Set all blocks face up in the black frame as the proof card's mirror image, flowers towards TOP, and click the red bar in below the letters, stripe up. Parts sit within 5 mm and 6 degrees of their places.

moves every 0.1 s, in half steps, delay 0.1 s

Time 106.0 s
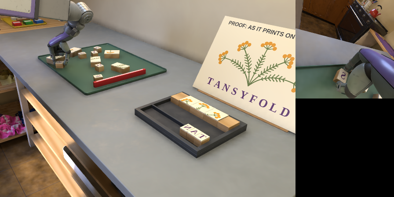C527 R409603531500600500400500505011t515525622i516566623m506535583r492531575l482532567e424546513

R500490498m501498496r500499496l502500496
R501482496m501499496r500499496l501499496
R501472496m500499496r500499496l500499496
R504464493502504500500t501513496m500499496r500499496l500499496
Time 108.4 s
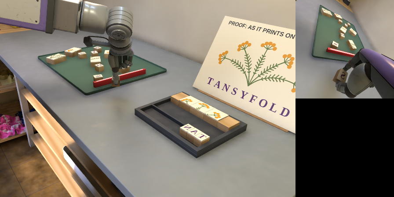C527 R480589455499600501502499600010t516525622i516566623m507533570r492529565l483531557e461534422

R586500409498552500500
R588500410498552500500
R586500409498552498500
R586498409498552498500
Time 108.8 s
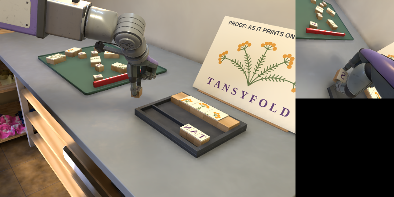C527 R498589436499600501538499592010t516525622i516566623m507533570r492529565l483531557e468535408

R585498411498552498500
R578500420498548500500
R567502430498542500500
R552508447496532497500
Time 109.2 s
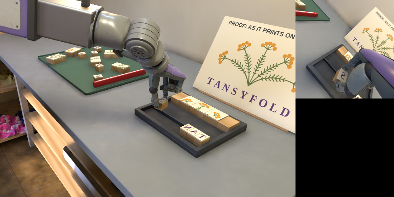C527 R515589418499600502568500573010t516525622i516566623m507533570r492529565l483531557e476535397

R539516461496524497500
R526518475498516498500
R515514487498510500500
R505506495
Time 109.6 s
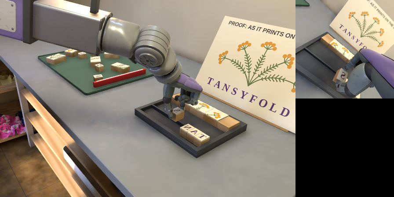C527 R522593411499600501579500562010t516525622i516566623m507533570r492529565l483531557e479538394

hold
R500500500500500498500
hold
hold
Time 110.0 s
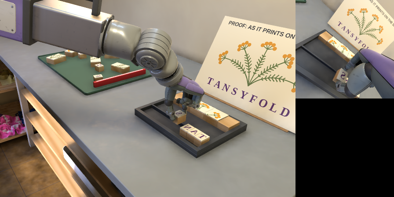C527 R523593410500600501579500561010t516525622i516566623m507533570r492529565l483531557e479538394

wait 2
R498498502
hold
R498498502
hold
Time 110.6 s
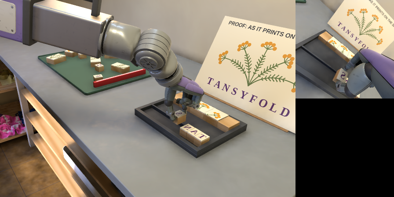C527 R522593410500600501579500561010t516525622i516566623m507533570r492529565l483531557e478538394

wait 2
R502508502502500502500
R505516503502498502500
R505524503
R502526502
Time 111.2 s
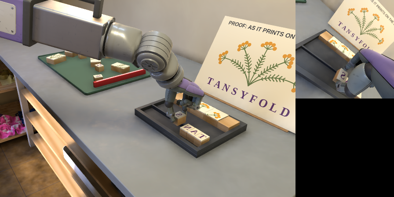C527 R523596411499600502579500562010t516525622i516566623m507533570r492529565l483531557e480541394

R500524500
R500516498
R504510499
R506504499t501510497i501492498
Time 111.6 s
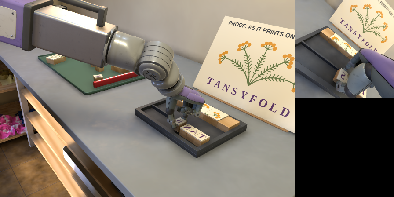C527 R524600411499600501579500562010t516525622i516566623m507533570r492529565l483531557e481544394

R506500501t500504499i500497499
R504498501t500499500i500499500r500500501
Ri500501500r500500501
Rt500499500r500500499
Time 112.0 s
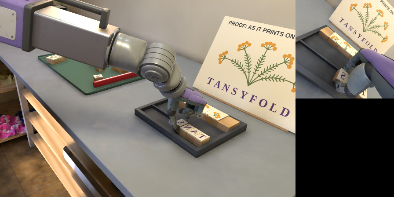C527 R525601411499600501579500562012t516522622i515567623m507533570r492529565l483531557e482544394

Ri500501500r500500499
Rt500498500i500503500
Rt500495499i500508500m500500504r500500503l500500503
Rt499493499i499509500m500501505r500499505l500500504
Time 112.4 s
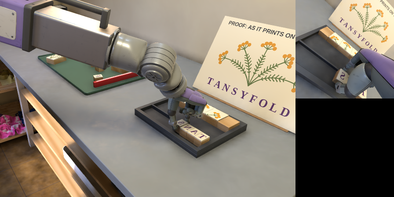C527 R525601411499600501579500562015t516521622i516569623m507533570r492529565l483531557e482544394

Rt499496500m500502511r499502509l500500509
Rt500499500i500503500m500501506l500500505
R498492500t500502500m499500508l500501508
R498484502m499501506r500501503l500501506
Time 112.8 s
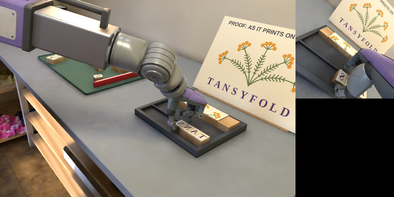C527 R525601411499600501579500562024t515517622i515577623m507534579r491530574l482531564e482544394

R494474507500502500500m499502507r500501503
R490468518500506500500
R478468538500512500500r500500501l500501502
R466474558500518500500m500501501
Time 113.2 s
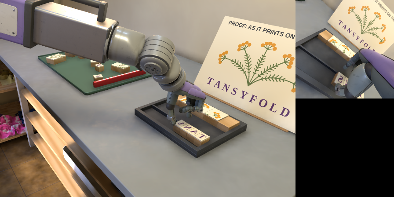C527 R524595413499600501581500559023t515518622i516577623m506535586r491532578l482532569e479539398

R455484583500526500500
R447492597500532500500
R440498606500534500500
R436500612500536500500
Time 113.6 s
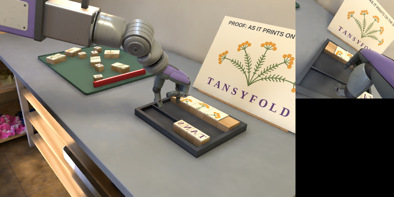C527 R514592431499600501591500542023t515518622i516577623m506536587r491532579l482532570e464537418

R436500615500538500500
R438498616500538500500
R436498615500538500500
R436498612500536500500
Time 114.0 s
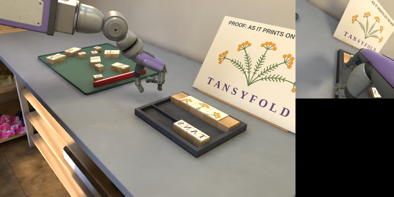C527 R501593455499600501599500516023t515518622i516577623m506536587r491532579l482532570e449536443

R438498614500536500500
R438498616500538500500
R438500616502538500500
R436500614502538500500
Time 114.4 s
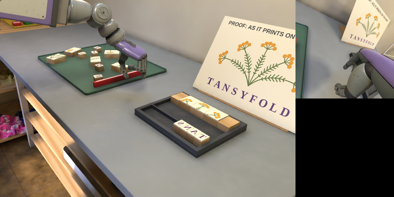C527 R487592479500600500599500490023t515518622i516577623m506536587r491531579l482532570e437536468

R438500612502538500500
R438498612500538502500
R438498614500538502500
R438498614502536502500
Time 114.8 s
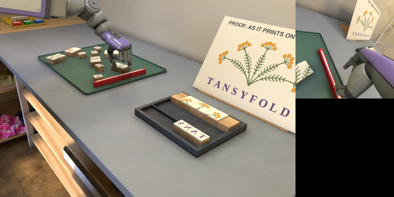C527 R474592503501600500593499463023t515518622i516577623m506536587r491531579l482532570e429537495

R438500614502536502500
R438500614502538502500
R438500616501538504500
R438500612501538504500
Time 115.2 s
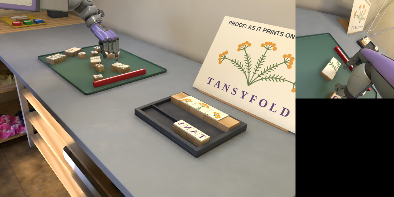C527 R461592527502600500580498440023t515518622i516577623m506536587r491531579l482532570e422538523

R438500614501538504500
R440500612502538502500
R446500603502534502500
R453502588501528504500
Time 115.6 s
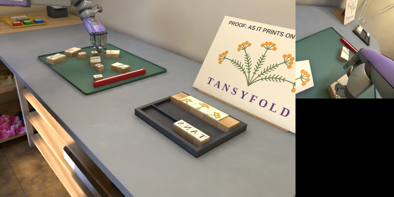C527 R448593551502600500561499421023t515518622i516577623m506536587r491531579l482532570e417538551

R464508568501522504500
R474516548501516504500
R484518529502512502500
R491514516
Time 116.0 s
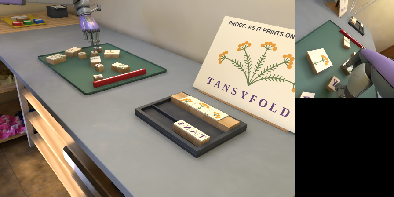C527 R441595564501600500549499413023t515518622i516577623m506536587r491531579l482532570e415541564

hold
R500502500
R500498498
hold
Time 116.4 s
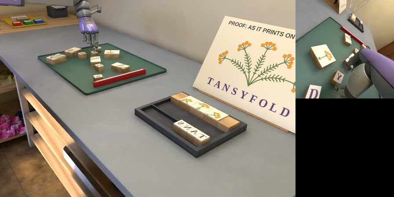C527 R440597566500600500547500412023t515518622i516577623m506536587r491531579l482532570e415542565

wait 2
R501498496
R503498496
R503498496500502500500
hold
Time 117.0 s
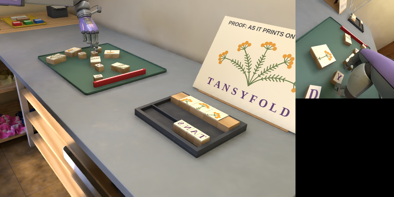C527 R440597566500600500547500412023t515518622i516577623m506536587r491531579l482532570e415542565

hold
R498506498
R498514498500498500500
R498522498
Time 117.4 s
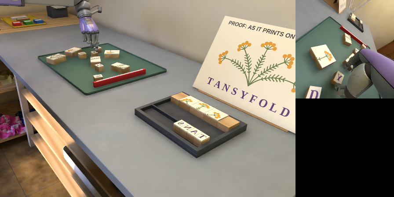C527 R440598566500600500547500412023t515518622i516577623m506536587r491531579l482532570e415543565

R498522498i500498500
R500518498t500504500i500494500
R500510498t500508501i500491500
R500504498t500511501
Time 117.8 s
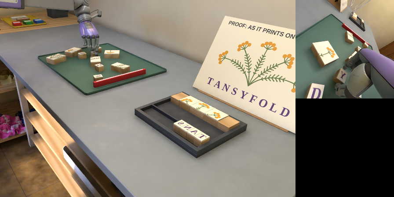C527 R440602566500600500547500412020t515520622i516573623m506536587r491531579l482532570e415547565

Rt500509500i500493499
Rt500502499i500494499r500500499
Rt501504497i501489498m500499497r500499496l501500498
Rt501510496i502485497m500498496l501499496
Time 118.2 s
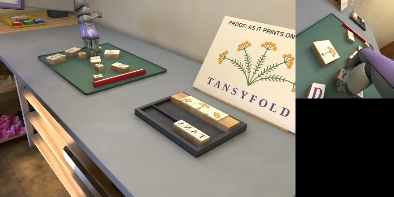C527 R440603566500600500547500412012t515525622i515568623m506536587r491532579l482532570e415547565

Ri502488498m500498496r500499496l502499496
Rt501512497i501490498m501498496r500499496l502499496
R501496496m501498496r500499496l501499496
R501490496m500498496r500499496l501499496
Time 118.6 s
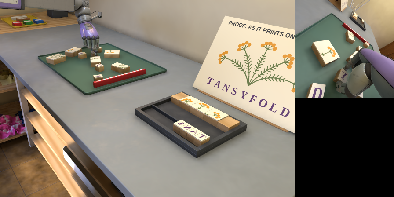C527 R440603566500600500547500412011t515524622i515566623m507534582r491530574l484531565e415547565

R498480498m500499496r500499496l501499496
R500472498m500499496r500499496l501500497
R504464493m500499496r500499496l500500497
R509460486500496500500m500499496r500499496
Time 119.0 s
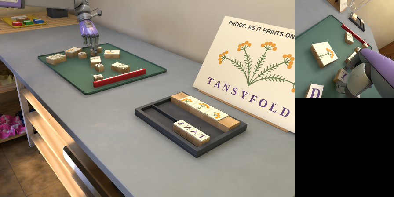C527 R440599566500600500547500412010t515524622i515566623m507533577r492529570l484530560e415543565

R519464469500490500500m500499496r500499496l500500498
R530468451500484500500m500500496r500500496l500501499
R545472430500476500500
R557474412500468500500
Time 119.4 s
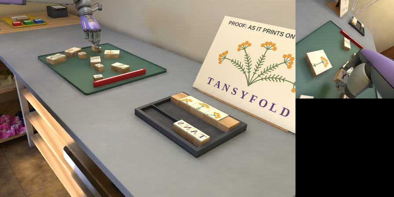C527 R445592558500600500555500416010t515524622i515566623m507532573r492528566l483531557e418537554

R563484399500464500500i502489498m500500497r500500497
R567492391500464500500
R567498391500464498500
R565500389500462498500
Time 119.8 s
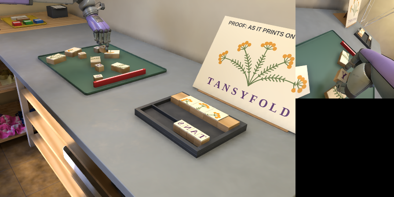C527 R459589538499600500574501433010t515524622i516566623m507532570r492528565l483531557e425535528

R564500388500462498500
R564498388500462498500
R564498386500462498500
R562498388500462498500
